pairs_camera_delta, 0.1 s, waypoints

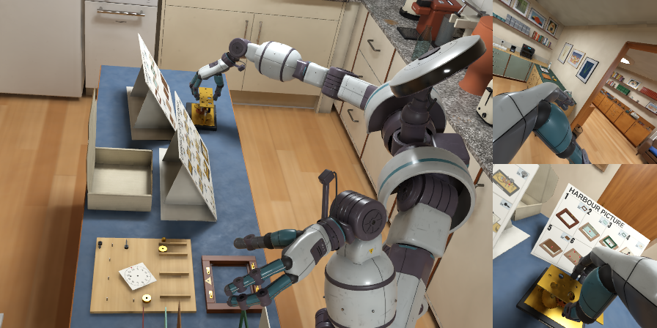R -169 -287 2551, -16 80 57, -98 -8 -17, 52, tips 21 21 153, 34 93 154, 9 93 154. L -13 185 1096, -95 22 20, 7 -48 87, 119, tips 21 14 152, 30 -130 154, 6 -130 154. Base. Camera 1396, 15 -80 -58

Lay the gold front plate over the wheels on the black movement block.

R: position x=+0 y=+3 z=+1 rotation rx=+0.8 ry=+0.5 rz=+0.5 grip=-14 thumb thumb_x=+2 thumb_y=+24 thumb_z=-4 index index_x=-1 index_y=-12 index_z=-2 middle middle_x=+0 middle_y=-11 middle_z=-3 | L: position x=+2 y=+0 z=-2 rotation rx=+0.0 ry=-0.2 rz=+0.0 | base forward=+0 left=+0 turn_left=+0.0
